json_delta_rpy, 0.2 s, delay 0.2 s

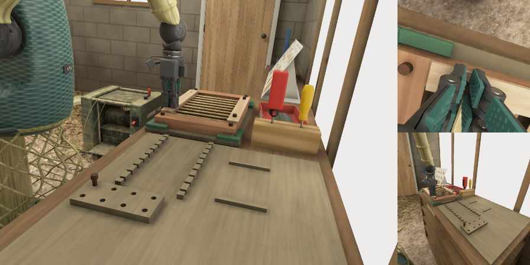R 562 -27 75, 0 0 -100, 21 98 0, 8. Base. Camera 693 -976 344, -3 93 -36, 100 6 7

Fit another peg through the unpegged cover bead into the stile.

{"arm": {"position": {"x": -0.1, "y": 0.0, "z": 3.4}, "grip": 0.21}}
